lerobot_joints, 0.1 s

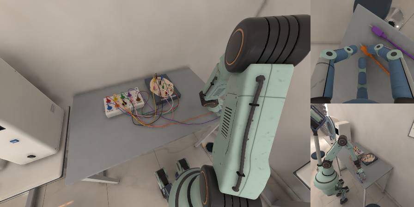R joints 33 24 129 -102 32 -25, 279 -379 32, 0 -70 -71, 0 71 -70, 24, tips 0 -20 147, 17 10 146, -17 10 146. Torso joints 208. Base. Head -22 52. Camera 46 182 629, 57 -23 -79, -37 -93 0
{"j1.pos": 32.7, "j2.pos": 23.6, "j3.pos": 129.4, "j4.pos": -101.9, "j5.pos": 32.4, "j6.pos": -24.7, "grip.pos": 17, "thumb_x.pos": 0.0, "thumb_y.pos": -19.8, "thumb_z.pos": 146.6, "index_x.pos": 17.1, "index_y.pos": 10.0, "index_z.pos": 146.4, "middle_x.pos": -17.2, "middle_y.pos": 9.7, "middle_z.pos": 146.4, "t1.pos": 207.6, "forward.pos": 0.0, "left.pos": 0.0, "turn_left.pos": 0.0, "pan.pos": -21.9, "tilt.pos": 52.0}

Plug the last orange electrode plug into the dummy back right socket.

{"j1.pos": 33.2, "j2.pos": 25.7, "j3.pos": 129.0, "j4.pos": -105.2, "j5.pos": 32.6, "j6.pos": -21.4, "grip.pos": 17, "thumb_x.pos": 0.0, "thumb_y.pos": -19.6, "thumb_z.pos": 146.6, "index_x.pos": 17.3, "index_y.pos": 9.6, "index_z.pos": 146.4, "middle_x.pos": -17.4, "middle_y.pos": 9.8, "middle_z.pos": 146.5, "t1.pos": 207.6, "forward.pos": 0.0, "left.pos": 0.1, "turn_left.pos": 0.0, "pan.pos": -21.9, "tilt.pos": 52.0}
